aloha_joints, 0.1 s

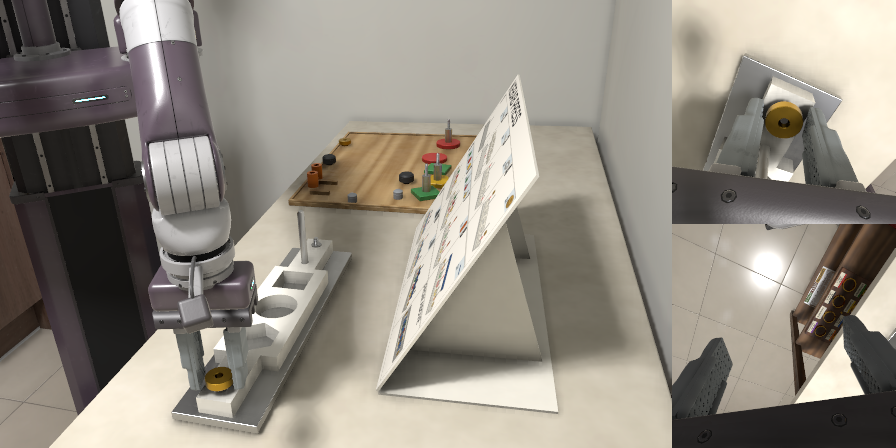R joints -16 3 11 126 0 41 16, 332 -110 310, 0 0 -100, 0 100 0, 94. L joints -3 67 18 51 0 44 162, 578 158 53, -1 0 -100, -36 -93 0, 35. Torso joints 839. Base. Camera 1120 123 465, -86 28 -42, 33 94 -6
[-0.060, 1.177, 0.321, 0.883, -0.001, 0.768, 2.833, 0.37, -0.283, 0.047, 0.193, 2.193, -0.002, 0.710, 0.285, 1.00, 0.839, 0.000, 0.000, 0.000]

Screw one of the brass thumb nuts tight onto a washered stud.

[-0.060, 1.177, 0.321, 0.883, -0.001, 0.768, 2.879, 0.37, -0.283, 0.047, 0.193, 2.193, -0.002, 0.710, 0.285, 1.00, 0.839, 0.000, 0.000, 0.000]
